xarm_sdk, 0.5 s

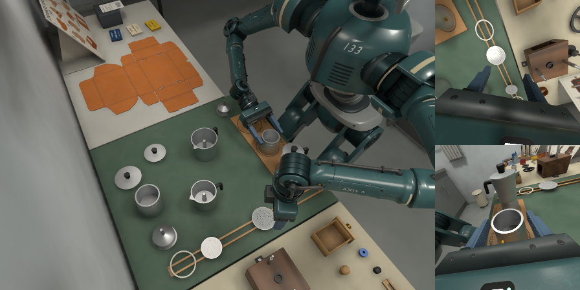R 283 2 853, -4 95 -30, 100 4 -1, 78. L 470 271 960, 0 0 -100, 56 83 0, 70. Base. Camera 750 447 1674, -28 -50 -82, -87 49 0
right.set_servo_cartesian([283.4, 2.1, 852.8, -178.3, -72.8, 90.7])
right.set_gripper_position(603)
left.set_servo_cartesian([470.4, 270.7, 960.5, 179.9, -0.2, 145.7])
left.set_gripper_position(538)
base.move(0.0, 0.0, 0.0)

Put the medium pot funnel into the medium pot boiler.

right.set_servo_cartesian([287.7, -41.7, 888.2, -192.7, -67.0, 106.6])
left.set_servo_cartesian([457.8, 227.6, 981.4, 196.9, 8.3, 153.9])
left.set_gripper_position(584)
